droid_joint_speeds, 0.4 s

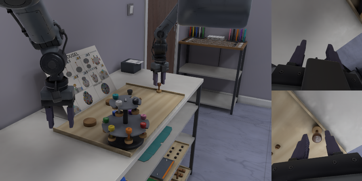R joints 64 75 -120 85 -35 -2 -40, 297 -556 889, 0 1 -100, -64 -77 0, 41. L joints 86 37 -119 102 -59 -10 87, 427 208 1001, 0 0 -100, -91 -41 0, 53. Torso joints 630. Base. Camera -47 820 1420, 31 -87 -38, -94 -34 0

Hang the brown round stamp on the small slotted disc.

[-0.02, -0.02, -0.01, -0.01, 0.02, -0.02, 0.01, 0.99, 0.00, 0.00, 0.00, 0.00, 0.00, 0.00, 0.00, 0.44, 0.000, 0.000, 0.000, 0.000]
